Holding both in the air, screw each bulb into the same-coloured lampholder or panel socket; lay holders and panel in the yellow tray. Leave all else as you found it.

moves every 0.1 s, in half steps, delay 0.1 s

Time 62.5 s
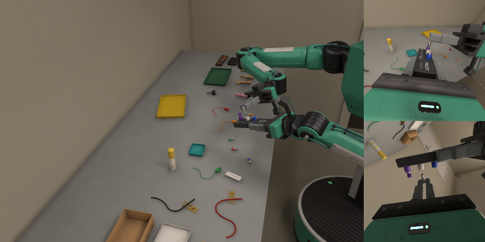C533 R547644484426502433562462431009e577652613 L556656472439537570575499566043e666656385

R506506499498500498500
R508508499498500498500
R508510499498500498500
R507508497
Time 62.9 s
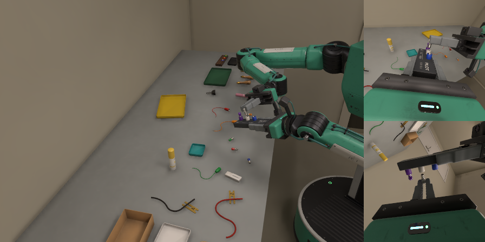C533 R547646484426502433561460432009e577653613 L556656472439537570575499566043e666656385

R507508497
R507506497
R507504497
R505504497
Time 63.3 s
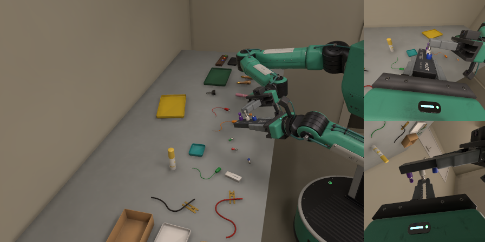C533 R548648484426502433561459432009e577654612 L556656472439537570575499566043e666656385

hold
hold
hold
R504498501500498500513
hold
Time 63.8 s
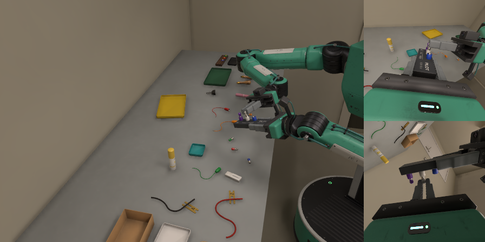C533 R548649484426502433561459432009e577655612 L556656472439537570575499566043e666656385

R502498500500500500500
hold
R502498498502500498500
R504498499507496493500
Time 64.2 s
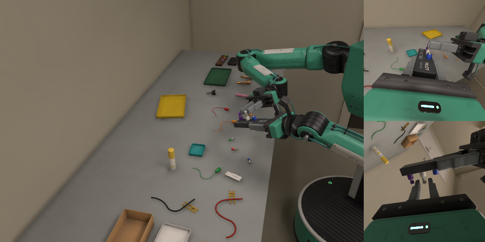C533 R548649484427503432561459432022e577655612 L556656472439537570575499566043e666656385

R504498499514490484500
R504500501526484473500
R504500501536478463500e499434510
R504500499538476459500
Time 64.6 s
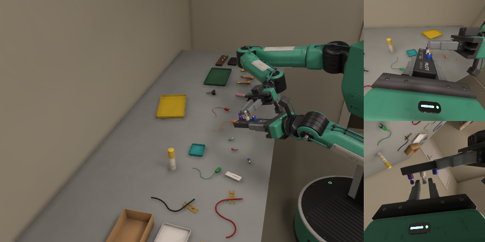C533 R548649484432518429561459432022e577649614 L556656472439537570575499566043e666656385

R506500499538474457500
R506502499541472455500
R508502501543472454500
R508502499543472452500
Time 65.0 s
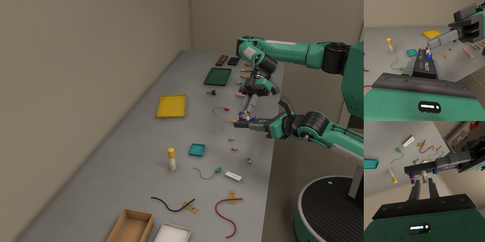C533 R548650483457556429561460431022e576637613 L556656472439537570575499566043e666657385

R510502497543472452500
R510502499543472454500e469472423
R508500499541470455500
R508498499535462465500
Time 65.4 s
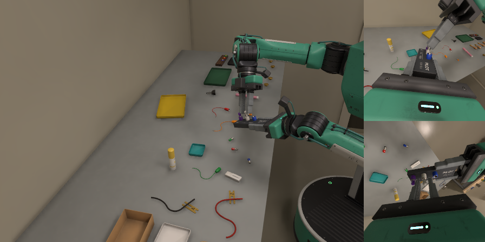C533 R549651484495584446561460432022e570631600 L556656472439537570575499566043e666656385

R508500501527452478500
R506498501510436499500
R504498501492418517500e491504462
R504498501480406527500
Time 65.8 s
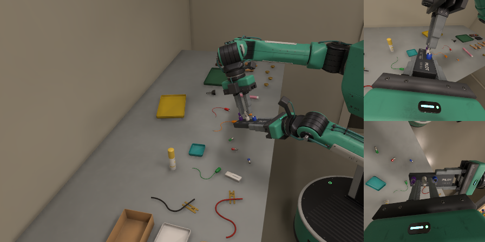C533 R550651484524591467577461449022e566629585 L556656472439537570575499566043e666656385

R504498501473400535500
R502500498471398536500
R502500498471398534500e497514490
R502498498473398535500
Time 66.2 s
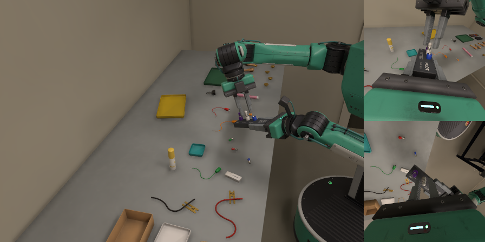C533 R550651484526591469597476509022e565632583 L556656472439537570575499566043e666656385

R502496500471398534500
R504498501471398534500e497514490
R504500501471398534500
R504496499471398534500
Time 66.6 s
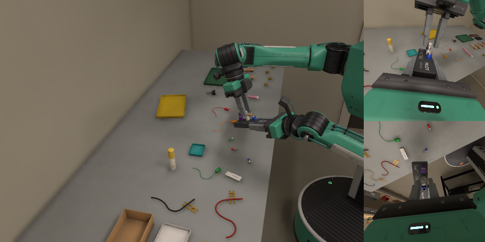C533 R550651484526591469558510581022e564635582 L556656472439537570575499566043e666657385

R502496498471400534500e497512490
R502498498471398534500
R504498499471398534500
R504500499471402532500e499510494
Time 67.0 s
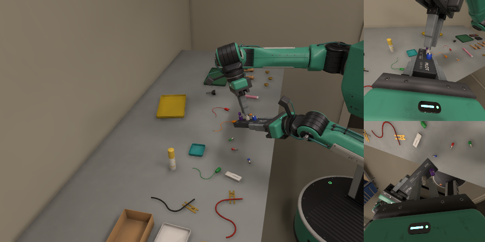C533 R550651484526592469485535592022e564638580 L556656472439537570575499566043e666656385

R502498500473410531500
R502496500480432523500
R504498501488456516500
R504498499495480507500
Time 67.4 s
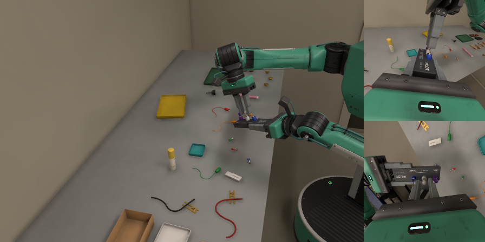C533 R550651484526592469427539556022e564640580 L556656472439537570575499566043e666656385

hold
R502498498500498500500
R502498500
hold
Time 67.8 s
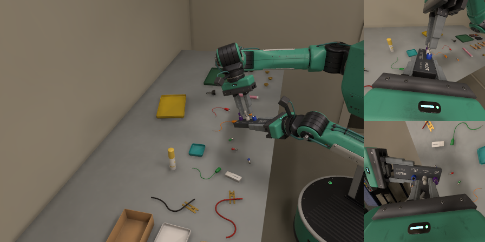C533 R550651484526592469421538548022e564640579 L556656472439537570575499566043e666656385

R504498501500502500485
R502496500502504500500
R500494500504514499500
R500496500514550486500
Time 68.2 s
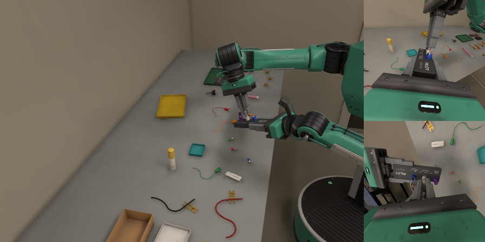C533 R550651484526592469421538548010e564640579 L556656472439537570575499566043e666656385

R500496500524586473500
R502496500529606466497e500484502
R502496500531610464497
R502496500531612464497
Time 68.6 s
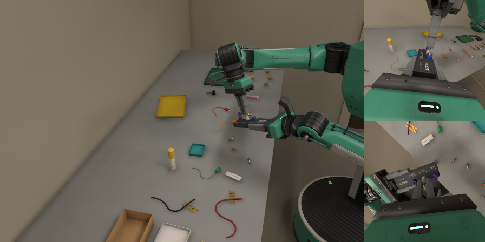C533 R550651484525592470464538585009e564638580 L556656472438537570575499567043e666656385

R502498500531612464497e502484502
R500498500531612464497
R502496502531612464497
R502494502531612466497
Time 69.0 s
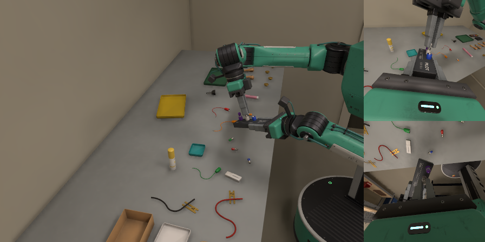C533 R550651483526592469546516587009e564635581 L556656472439537570575499566043e666657386

R502496502531610466497e500480500
R502496500531610464497
R502496500532612462497
R502498502532612462500e502484500
